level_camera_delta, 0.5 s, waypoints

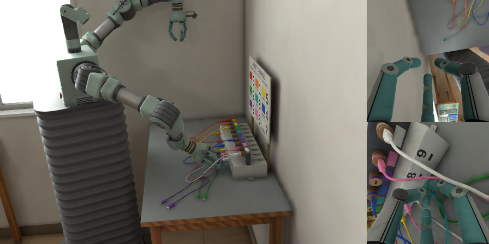R 113 862 1513, 81 58 4, -58 81 -1, 4, tips 0 -2 143, 13 3 145, -13 3 145. L -46 375 2043, 0 100 0, 37 0 -93, 30, tips 0 23 147, 20 -11 147, -20 -11 147. Camera 902, -3 39 92, 100 7 0

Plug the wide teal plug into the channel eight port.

R512498500500499500496t500506497i484495492m516495492 L500500500500500500501t500500500i501500500m500500500
